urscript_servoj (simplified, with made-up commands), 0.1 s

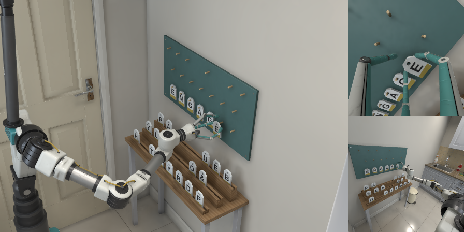R joints 65 47 -59 85 -14 -30 -99, 918 -304 356, 100 4 -1, -1 0 -100, 60, tips 0 -35 199, 32 18 200, -32 18 200. Torso joints 258. Base. Camera -220 -1792 1536, 44 73 -52, 86 -51 1
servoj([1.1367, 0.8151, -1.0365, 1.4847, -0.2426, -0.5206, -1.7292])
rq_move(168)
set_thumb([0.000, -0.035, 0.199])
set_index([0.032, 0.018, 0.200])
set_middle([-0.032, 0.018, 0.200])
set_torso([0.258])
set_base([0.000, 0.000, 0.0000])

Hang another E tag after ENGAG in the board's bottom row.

servoj([1.1359, 0.8128, -1.0366, 1.4845, -0.2445, -0.5232, -1.7289])
rq_move(190)
set_index([0.019, 0.016, 0.198])
set_middle([-0.018, 0.016, 0.198])
set_base([0.000, 0.000, 0.0002])
